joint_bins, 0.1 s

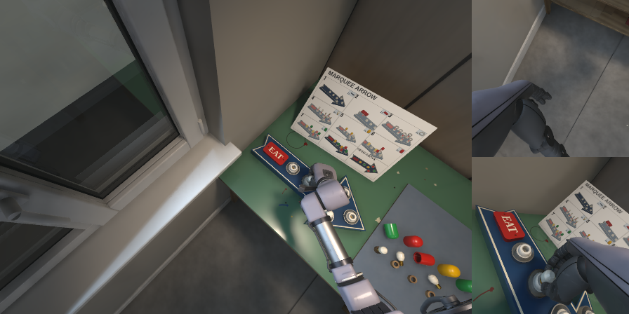R joints -19 8 100 -16 -51 43, 362 -362 887, 0 1 -100, 86 -52 -1, 17, tips 15 31 123, 22 64 125, 5 62 124, -12 42 56, -27 39 52. L joints -34 0 51 6 -32 0, -168 256 660, -79 -9 -61, -61 -3 79, 96, tips 15 12 123, 26 -105 124, 5 -106 125, -16 -106 122, -40 -102 103. Torso joints 646. Base. Camera 214 -15 1733, 35 -10 -93, -27 -96 0

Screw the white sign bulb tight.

137 120 118 107 107 167 6 128 128 128 128 128 128 128 128 128 128 128 128 128 128 128 128 128 128 128 128 128 255 128 128 128 128 128 128 128 128 128 128 128 128 128 128 128 128 128 128 128
